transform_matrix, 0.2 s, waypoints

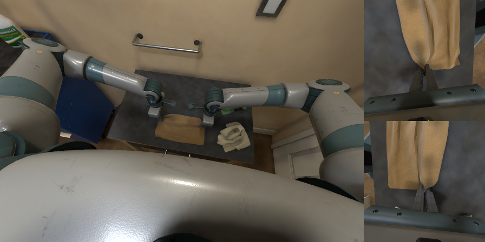R 423 -70 774, 0 0 -100, 100 -4 0, 5. L 426 179 773, -2 1 -100, -100 3 2, 10. Base. Camera 115 10 1471, 41 6 -91, 15 -99 0
right matrix: 0.035 0.999 0.001 0.423 0.999 -0.035 0.002 -0.070 0.002 0.001 -1.000 0.774; gripper: 0.005
left matrix: -0.033 -0.999 -0.017 0.426 -0.999 0.033 0.006 0.179 -0.005 0.017 -1.000 0.773; gripper: 0.010
base: 0.000 0.000 0.000

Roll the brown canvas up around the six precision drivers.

right matrix: 0.035 0.999 0.008 0.423 0.999 -0.035 0.003 -0.070 0.003 0.008 -1.000 0.774; gripper: 0.002
left matrix: -0.033 -0.999 -0.008 0.427 -0.999 0.033 0.005 0.180 -0.005 0.009 -1.000 0.772; gripper: 0.007
